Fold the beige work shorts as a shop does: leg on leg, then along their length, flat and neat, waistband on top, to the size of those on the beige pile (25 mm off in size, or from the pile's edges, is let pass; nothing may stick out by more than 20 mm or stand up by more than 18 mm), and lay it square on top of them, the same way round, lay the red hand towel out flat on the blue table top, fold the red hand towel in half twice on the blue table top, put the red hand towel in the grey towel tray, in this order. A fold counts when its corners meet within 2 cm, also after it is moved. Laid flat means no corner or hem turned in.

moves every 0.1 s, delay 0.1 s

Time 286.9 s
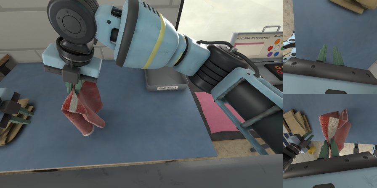C551 R447566310456590496590544508008e543544310 L393597302499598517491482598020e367496238 E496552

R501511500499501507500e514512502
R504514500499500509500e518519502
R505514500499500510500
R506513500499500510500
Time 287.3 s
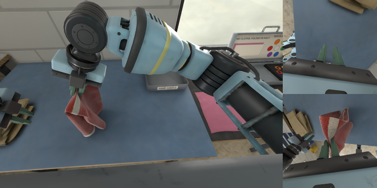C551 R448570310450586496586550507008e547549310 L393598302499598517491483598020e367496238 E496552

R507514501499500510500
R509514501499500511500
R512516501499500512500
R515516501499500513500
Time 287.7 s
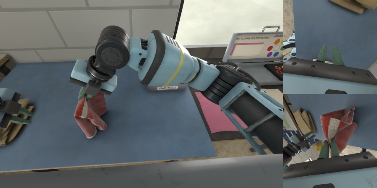C551 R451576310438578495578563506008e557560310 L393598302499598517491482598020e367496238 E496552

R519515502499500513500
R522516502499500513500
R524517502499500513500
R525518502499500512500
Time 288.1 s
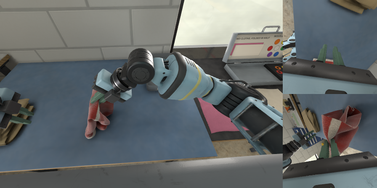C551 R460584311423563494563577505008e576576303 L393597302499598518491482598020e367496238 E496552

R525519502499500511500
R526521503499500511500
R526523502499500511500
R527524502499500510500
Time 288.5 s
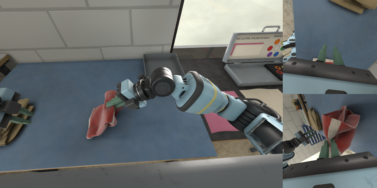C551 R469591312415552493551586504008e587584295 L393597302499598518491482598020e367496238 E496552

R528524502499500509500
R528523503499500507500
R527522503499500505500
R527520502
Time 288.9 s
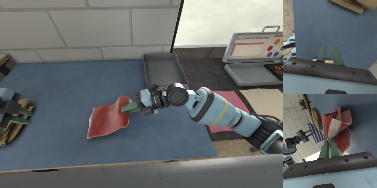C551 R481601313409540493540592503008e599591283 L393597302499598518491482598020e367496238 E496552

R527519502
R526518502
R525517502
R523514502
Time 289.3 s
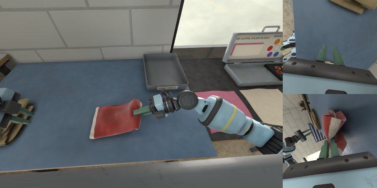C551 R492609314408538493538592503008e607593275 L393597302499598518491482598020e367496238 E496552

R522513502
R521511501500499500500
R520509501500500499500e511495493
R518508501
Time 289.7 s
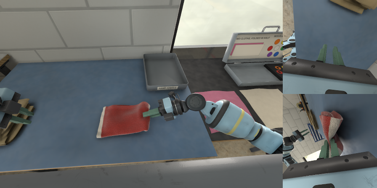C551 R503615315408538492538592503008e613592269 L393597302499598517491482598020e367496238 E496552

R517507501500500499500
R515506501500500498500
R513505502500500498500
R512504502500500498500
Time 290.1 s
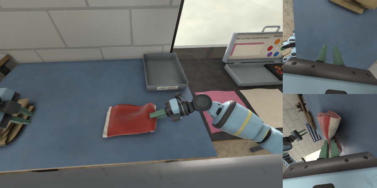C551 R509618315409541492541591503008e616591267 L393597302499598517491482598020e367496238 E496552

R511503501500500498500
R507501500
hold
hold
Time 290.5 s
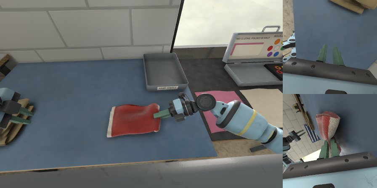C551 R514619316410543492543590503008e618589266 L393597302499598517491482598020e367496238 E496552

hold
L507501503499500498505
L516503506498501495511
L522505509498501493500
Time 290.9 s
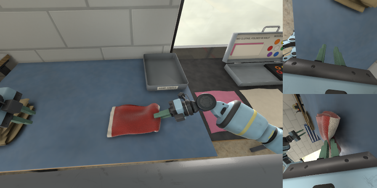C551 R514619316410543492543590503008e618589266 L396598303501599517491484598031e367496239 E496552

L525506511498501492508
L529507512498501491500
L532508513497501490509
L534508513497501489500
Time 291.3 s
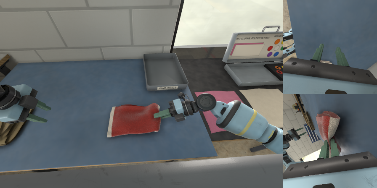C551 R514619316410543492543590503008e618589266 L407601308513598513491488599046e367500246 E496552

L535509514497501488506
L536510515498501489500
L536511515498500489505e509512527
L536512515499500490500
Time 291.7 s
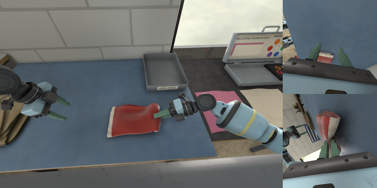C551 R514619315410543492543590503008e618589266 L424605314531595508491495599059e370508260 E496552

L534512514499501490505
L532512514499501490500
L530513513499500491503
L528512512499500492500
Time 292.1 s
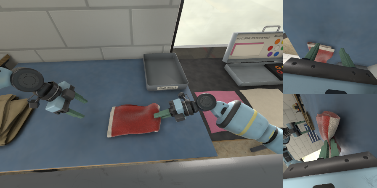C551 R514619315410543493543590503008e618589266 L437610319542590506491498600067e373513268 E496552

L525511511499501492503
L521509509500500493500
L516508507500500495500
R500500500 L510504504
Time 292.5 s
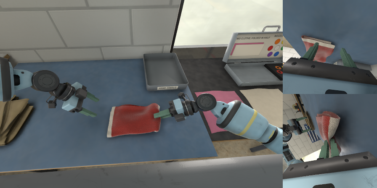C551 R514619315410543492543590503008e618589266 L448615324552585504492500600070e376523276 E496552

L504502501500500499500
hold
hold
hold
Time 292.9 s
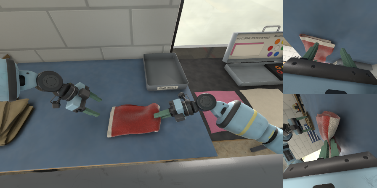C551 R514619315410543492543590503008e618589266 L449615324553585504492500600070e376524276 E496552

Le496505498
Re499501500 Le492514495
Le490518493
Le490521493
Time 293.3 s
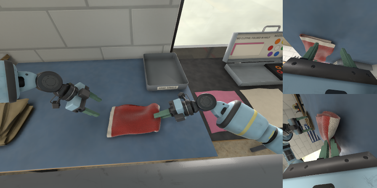C551 R514619315410543492543590503008e618589266 L449615324553585504492500600070e374526275 E496552

Le491521493
Le491524493
R500497501501500500500e501496502 L500497501e493520492
Le494522493
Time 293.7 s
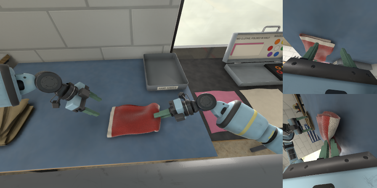C551 R514619315410543492543590503008e618589266 L449615324553585504492500600070e371535272 E496552

Le495519493
hold
L500500500e498506498
Le499503499
